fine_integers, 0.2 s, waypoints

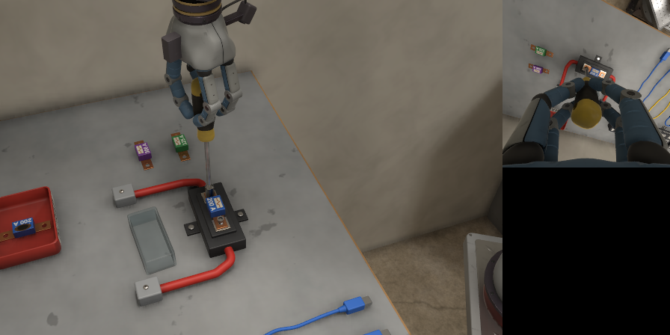R 848 -22 217, 1 0 -100, -83 56 -1, 5, tips 19 -10 145, 18 12 145, -18 11 145, -18 -11 145. Base. Camera 643 572 715, 16 -69 -70, -97 -23 0
84769,-2171,21657,-14642,27743,-65,519,1889,-966,14485,1842,1153,14493,-1842,1070,14451,-1842,-1101,14525,0,0,0

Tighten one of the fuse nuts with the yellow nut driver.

84764,-2170,21662,-7182,30539,-16,1229,1788,-1403,14659,1842,1383,14635,-1842,1418,14641,-1842,-1426,14617,0,16,-1
